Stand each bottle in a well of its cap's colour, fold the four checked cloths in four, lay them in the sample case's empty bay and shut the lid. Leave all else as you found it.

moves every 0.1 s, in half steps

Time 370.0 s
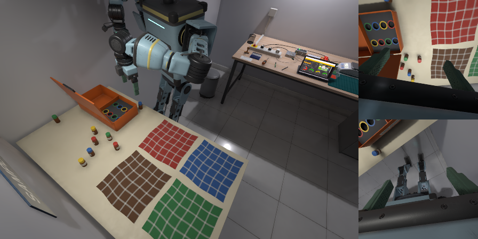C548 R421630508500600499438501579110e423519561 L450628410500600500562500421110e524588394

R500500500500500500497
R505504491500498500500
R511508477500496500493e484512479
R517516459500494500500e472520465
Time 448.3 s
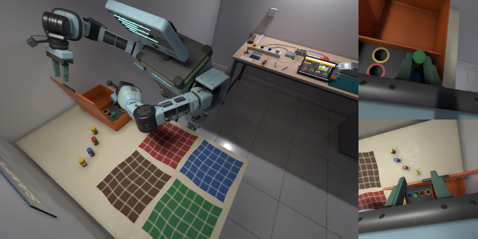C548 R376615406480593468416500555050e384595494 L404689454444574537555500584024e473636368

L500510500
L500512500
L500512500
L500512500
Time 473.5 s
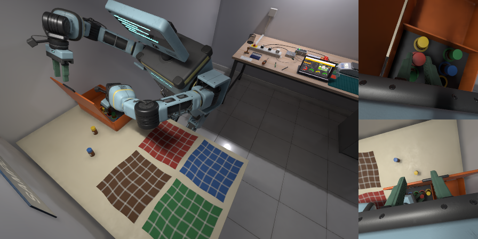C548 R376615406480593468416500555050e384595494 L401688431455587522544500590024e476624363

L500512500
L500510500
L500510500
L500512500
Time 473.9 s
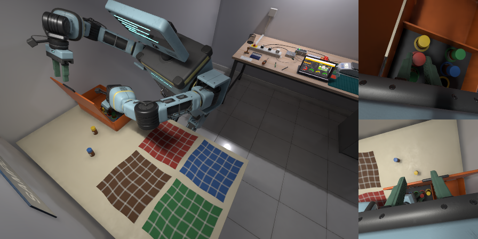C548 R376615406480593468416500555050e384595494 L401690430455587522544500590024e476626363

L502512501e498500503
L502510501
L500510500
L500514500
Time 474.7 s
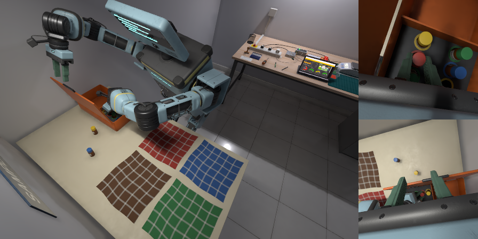C548 R377615406480593468416500555050e384595494 L401695431455587522544500590024e476628364

hold
L500500500
hold
hold
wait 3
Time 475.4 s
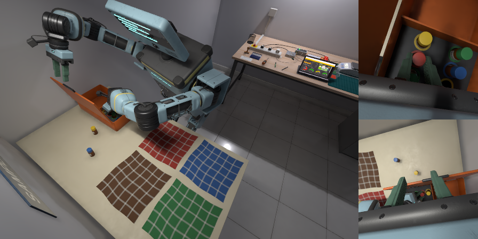C548 R377615406480593468416500555050e384595494 L401695431455587522544500590024e476628364

L501500498500500500513
hold
hold
hold
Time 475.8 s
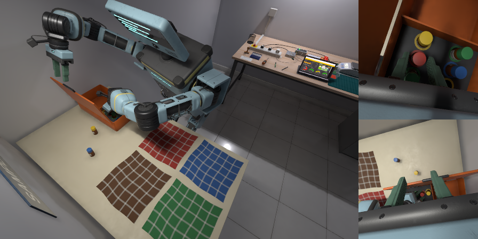C548 R376615406480593468416500555050e384595494 L401695430455587522544500590037e476628364

L500492500
L500476500
L505456499500500500503
L515438495
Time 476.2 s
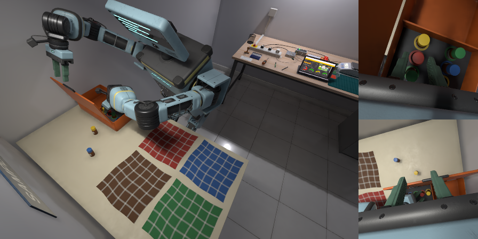C548 R376615406480593468416500555050e384595494 L402688430455587522544500590040e476625363

L530438485500498500505
L552454470
L567472461e547472448
L573482455501498498500e557472443
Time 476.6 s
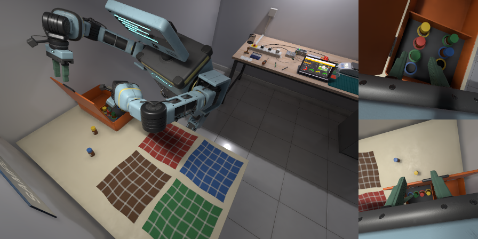C548 R376615406480593468416500555050e384595494 L414679424455587521543500590043e484618354

L576490454499498497503
L574494453
L567502445499498495500
L551502430499496495500
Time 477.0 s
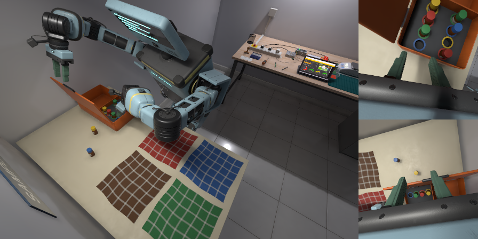C548 R376615406480593468416500555050e384595494 L429678412456588520541500591046e497615343

L532504419497496494500e562496458
L516506414497496494500e555498465
L501506412497496494503e546504474
L484506412497496494500e532504482
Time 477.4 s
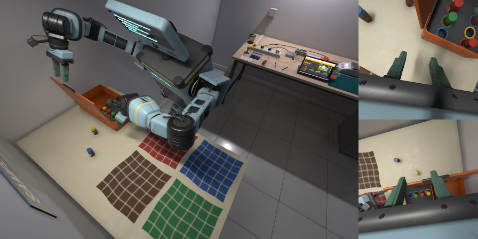C548 R377615406480593468416500555050e384595494 L431679393460590517538500592049e509615335

L470506417498494492500
L459508425497494489500
L451512429495494488500
L447512432494494490500
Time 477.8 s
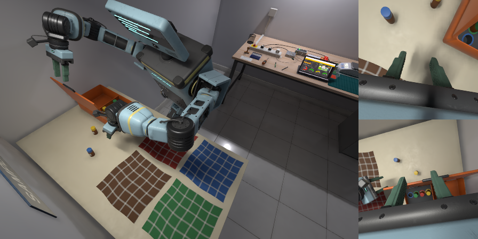C548 R376615406480593468416500555050e384595494 L422681377466593513534499594049e509617335

L444512434494494490500
L441516438495494488500
L438520447495494488500
L432524462496492491500
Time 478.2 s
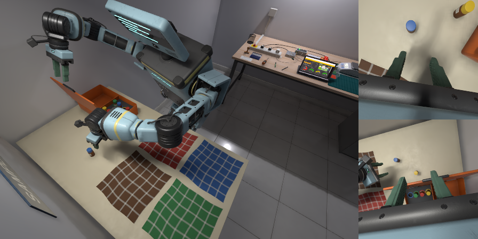C548 R377615406480593468416500555050e384595494 L409685364474596509530499595049e499621340

L432526478496492491500
L440524492495494492500
L451518501496496495500
L464514502498496496500
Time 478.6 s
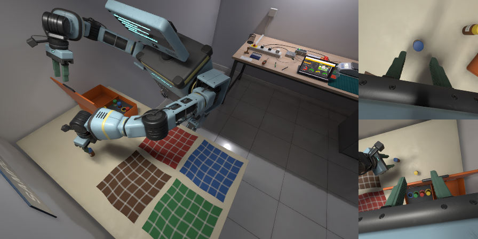C548 R376615406480593468416500555050e384595494 L397689363479598506526500596049e485626351

L477510503
L490504501
hold
hold
hold
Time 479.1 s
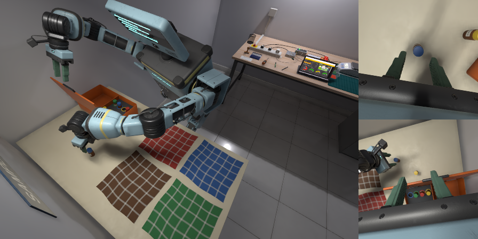C548 R377615406480593468416500555050e384595494 L395690363480598506526500597049e482627355

L497516501
L495532501500500500497
L494542503
L492542502
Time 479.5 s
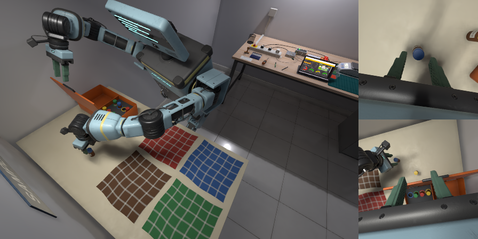C548 R376615406480593468416500555050e384595494 L394696363480598506526500597046e481631356

L492538502
L495528501
L497516501
hold
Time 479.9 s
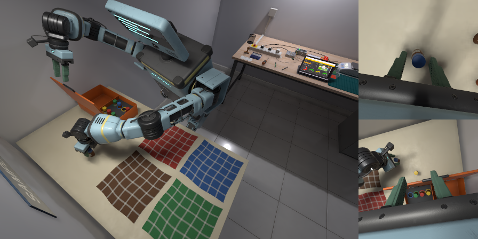C548 R376615406480593468416500555050e384595494 L393702363480598506526500597046e480635358

hold
L500498500500500500496
hold
hold
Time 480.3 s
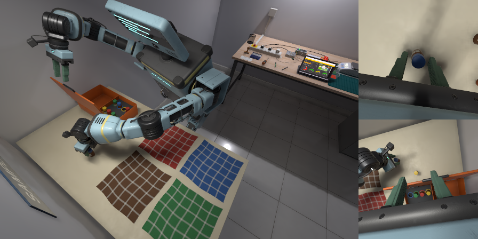C548 R376615406480593468416500555050e384595494 L393702363480598506526500597042e479635358

L500500500500500500496
hold
L500500500500500500496
hold
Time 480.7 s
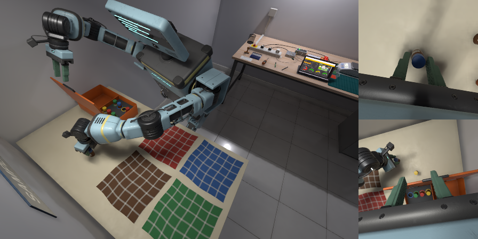C548 R376615406480593468416500555050e384595494 L393702363480598506526500597034e479635358

L500500500500500500496
hold
L500500500500500500496
hold
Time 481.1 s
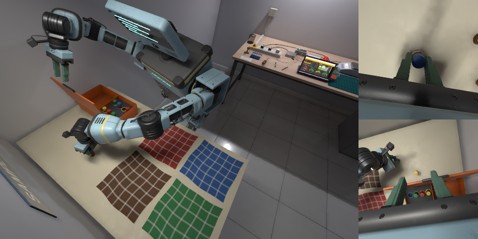C548 R376615406480593468416500555050e384595494 L393702363480598506526500597026e479635358

L500500500500500500496
hold
L500500500500500500496
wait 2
L508486495
L518470492
L536456491e532456461
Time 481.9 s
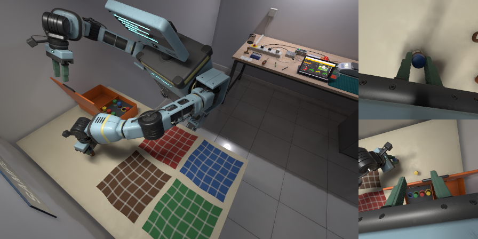C548 R376615406480593468416500555050e384595494 L394699363480598505526500597026e481632356

L553452492500502500500e547456448
L569462497500506500500e560462442
L580478505501508498500
L585484517501506498500
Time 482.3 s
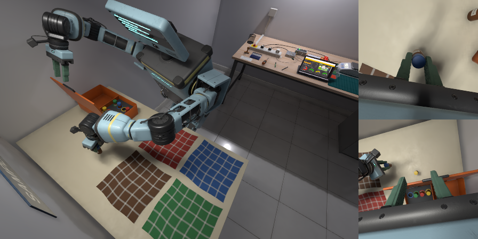C548 R376615406480593468416500555050e384595494 L409691362479598506529500596026e494624344

L583484528501506498500
L574482544500510500500
L563476555500512500500
L556472563501512498500
